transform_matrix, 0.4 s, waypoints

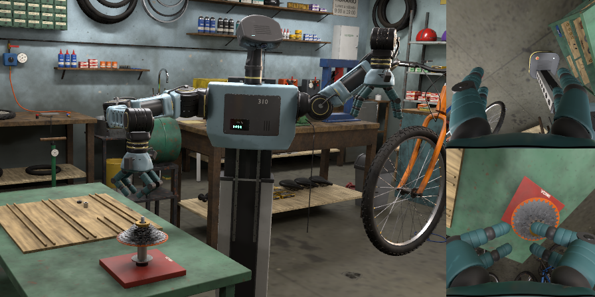R 539 -323 193, 1 -1 -100, 39 92 0, 26, tips 18 -21 109, 19 21 109, -19 21 109, -19 -21 109. L 353 369 444, 0 0 -100, 0 -100 0, 112, tips 19 66 131, 19 -66 131, -19 -66 131, -19 66 131. Base. Camera 1946 -57 595, -98 -2 -17, -3 100 4
right matrix: -0.923 0.385 0.011 0.539 0.385 0.923 -0.006 -0.323 -0.012 -0.001 -1.000 0.193; gripper: 0.026; thumb: 0.018 -0.021 0.109; index: 0.019 0.021 0.109; middle: -0.019 0.021 0.109; ring: -0.019 -0.021 0.109
left matrix: 1.000 0.000 -0.003 0.353 0.000 -1.000 -0.002 0.369 -0.003 0.002 -1.000 0.444; gripper: 0.112; thumb: 0.019 0.066 0.131; index: 0.019 -0.066 0.131; middle: -0.019 -0.066 0.131; ring: -0.019 0.066 0.131
base: 0.000 0.000 0.000

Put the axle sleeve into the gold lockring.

right matrix: -0.975 0.223 -0.005 0.406 0.223 0.975 -0.001 -0.403 0.004 -0.002 -1.000 0.169
left matrix: 1.000 0.000 -0.001 0.352 0.000 -1.000 0.000 0.368 -0.001 0.000 -1.000 0.444
